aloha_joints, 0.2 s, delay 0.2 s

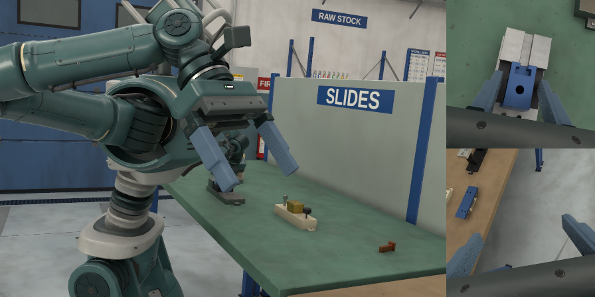R joints 73 125 -48 128 -93 72 44, 304 -535 350, 58 -35 -73, -54 -84 -3, 110. L joints 31 117 -82 117 -120 62 143, 117 635 58, -28 49 -82, 87 50 0, 50. Torso joints 440. Base. Camera 324 -1031 451, -13 98 -15, 99 14 7
[0.548, 2.045, -1.429, 2.045, -2.099, 1.089, 2.491, 0.45, 1.268, 2.180, -0.839, 2.228, -1.619, 1.257, 0.771, 1.00, 0.440, 0.000, 0.000, 0.000]

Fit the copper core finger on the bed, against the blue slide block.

[0.553, 2.073, -1.403, 2.071, -2.076, 1.110, 2.474, 0.45, 1.269, 2.181, -0.840, 2.227, -1.618, 1.256, 0.770, 1.00, 0.440, 0.000, 0.000, 0.000]
